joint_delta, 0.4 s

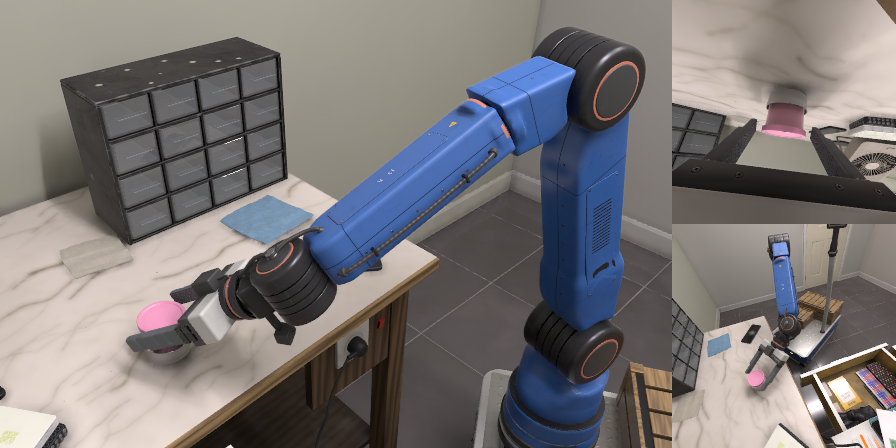R joints -45 9 108 -73 43 -82, 922 330 826, 85 -6 -52, 7 100 0, 100. Camera 459 901 1451, 25 -79 -55, -96 -30 -1

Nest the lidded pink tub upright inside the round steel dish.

R498493492515506480500
